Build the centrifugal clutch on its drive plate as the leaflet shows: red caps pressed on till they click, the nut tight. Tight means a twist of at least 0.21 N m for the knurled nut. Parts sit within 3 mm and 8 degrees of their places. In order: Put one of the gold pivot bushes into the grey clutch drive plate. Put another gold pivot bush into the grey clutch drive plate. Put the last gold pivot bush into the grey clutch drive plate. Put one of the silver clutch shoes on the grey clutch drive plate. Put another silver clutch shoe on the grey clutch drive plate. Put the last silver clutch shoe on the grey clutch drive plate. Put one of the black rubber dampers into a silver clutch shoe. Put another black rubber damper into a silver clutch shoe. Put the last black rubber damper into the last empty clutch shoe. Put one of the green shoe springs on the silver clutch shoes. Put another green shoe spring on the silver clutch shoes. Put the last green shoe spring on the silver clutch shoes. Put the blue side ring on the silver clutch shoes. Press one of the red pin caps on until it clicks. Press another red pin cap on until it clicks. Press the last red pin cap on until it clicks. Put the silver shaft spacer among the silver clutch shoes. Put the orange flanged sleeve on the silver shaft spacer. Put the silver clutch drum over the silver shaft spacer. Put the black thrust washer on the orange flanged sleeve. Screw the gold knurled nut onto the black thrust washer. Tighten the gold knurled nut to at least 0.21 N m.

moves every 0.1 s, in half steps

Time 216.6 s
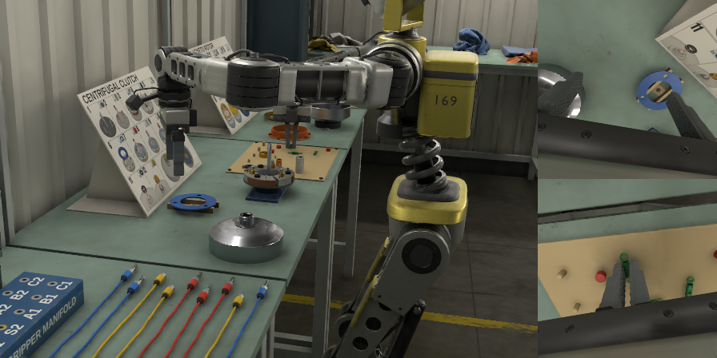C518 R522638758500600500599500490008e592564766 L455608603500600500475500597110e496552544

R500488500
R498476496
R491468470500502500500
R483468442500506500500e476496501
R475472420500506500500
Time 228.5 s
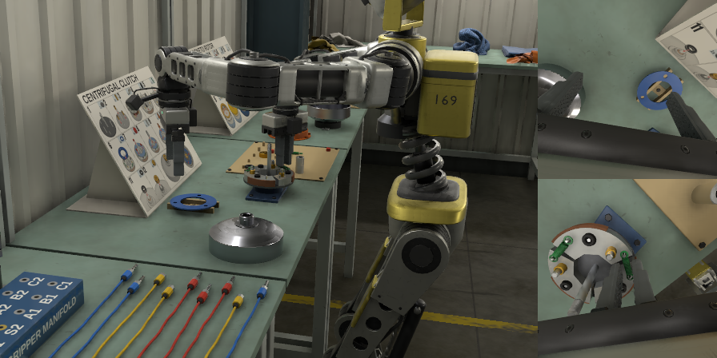C518 R515624668500600500575500566015e533576738 L455608603500600500474500597110e496552544

R507472545500482500500
R510482573500472500508
R513492591500468500500
R514502600500470500500
R515508601500472500500
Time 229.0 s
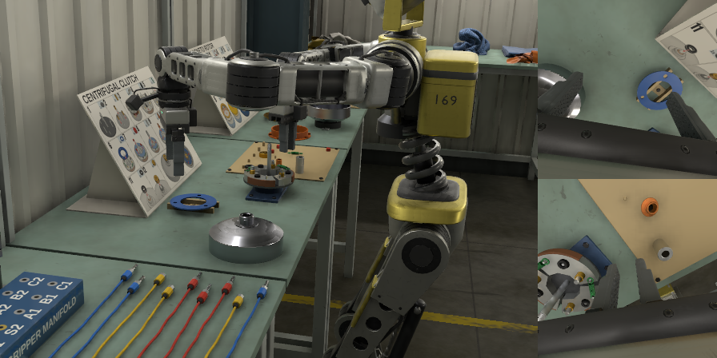C518 R517621690500600499556501583023e548570753 L455608603500600500475500597110e496552544

R514510600500472500500
R514512600503472500500e592476545
R514514600503472500500
R514516600500472500500
R514520600500472500500
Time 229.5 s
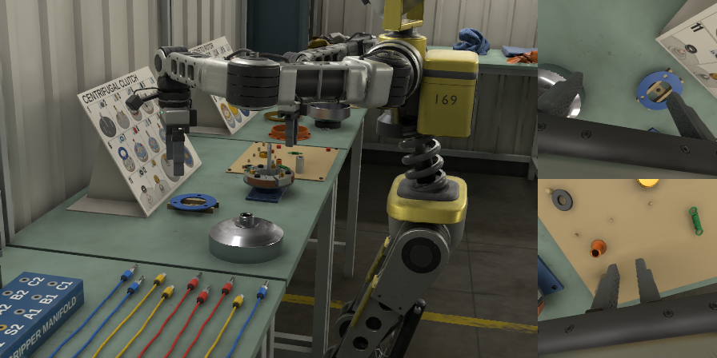C518 R521625716500600499533501594023e573565764 L455608603500600500474500597110e496552544

R514522600500472500500
R515524595501470498500
R514526590501470498500
R511528574502474501500
R508528550502478501500
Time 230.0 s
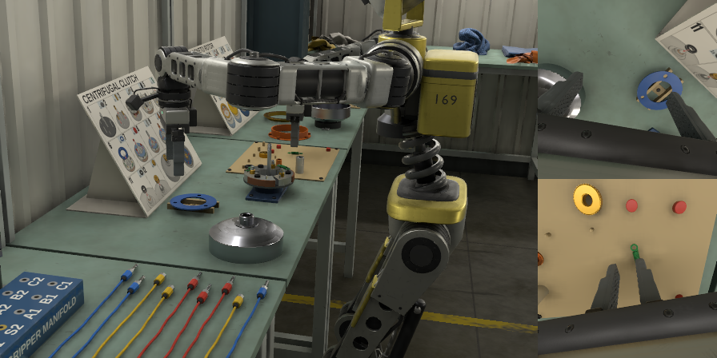C518 R524631739500600500509500600023e589563766 L455608603500600500475500597110e496552544

R504522527500486500500
R500510510500494500500
hold
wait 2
R500500500
R501506498
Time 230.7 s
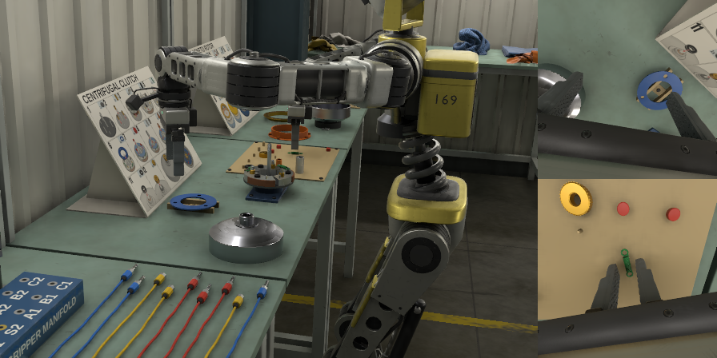C518 R524634741500600500504500600023e591563766 L455608603500600500474500597110e496552544

R503520500500504500500
R503526500
R500520500
R500510500
hold
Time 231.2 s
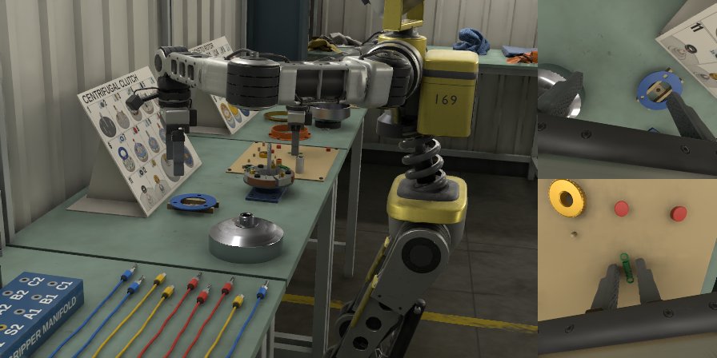C518 R525638741500600500506500600023e590564766 L455608603500600500475500597110e496552544

hold
R500500500500502500477
hold
R500500500500500500500
hold
hold
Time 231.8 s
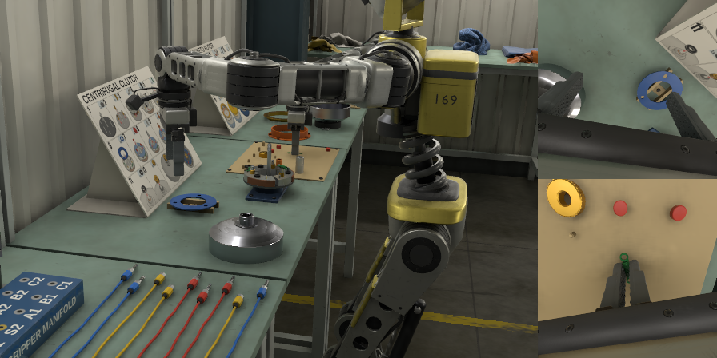C518 R525638741500600500507500600008e590564766 L455608603500600500475500597110e496552544

hold
R500486500
R499472494
R495458472500496500500
R489450447500494500500
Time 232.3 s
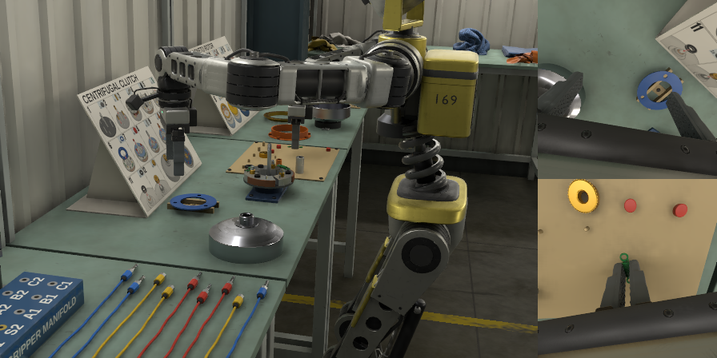C518 R524632738499600500505500600008e590563766 L456608603500600500475500597110e496552544

R484448425500492500500
R483448413500492500500
R483450408500492500500e430500494
R483454405500492500500e416494488
R483456405498492499500e412500481
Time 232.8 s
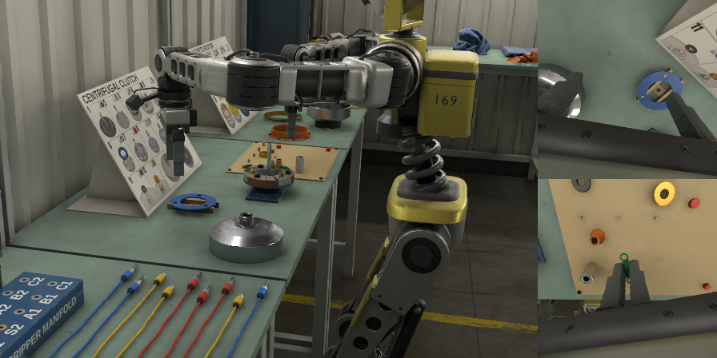C518 R520618714499600500498500600008e574563765 L456608603500600500474500597110e496552544

R483458405498492499500e408500476
R482462402498492499500
R482464402500492500500
R481466401500494500500
R482470399500494500500
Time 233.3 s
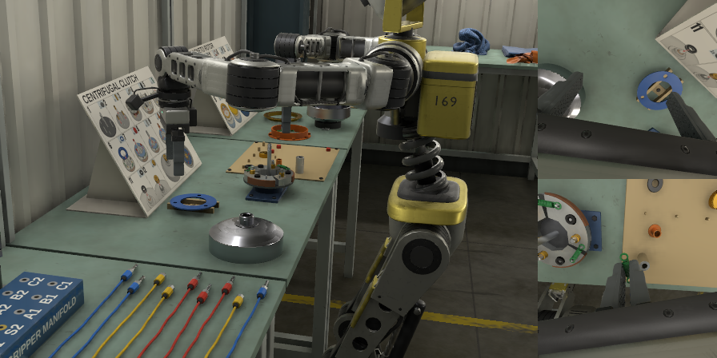C518 R515608688500600500491500600008e548562754 L455608603500600500474500597110e496552544

R481474398500492500500
R481480398499492502500
R480488395497492500500
R480498395497492500500
R482518399500492500500
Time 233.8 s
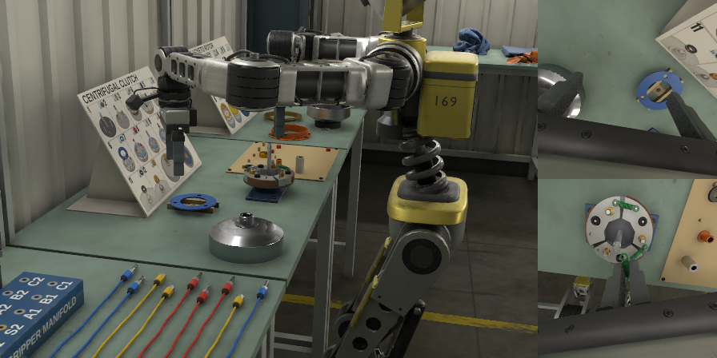C518 R510605660500600500484500599008e526560733 L455608603500600500475500597110e496552544

R483538411500490500500
R487564434499492502500
R492578460499494502500
R498572483
R500554497
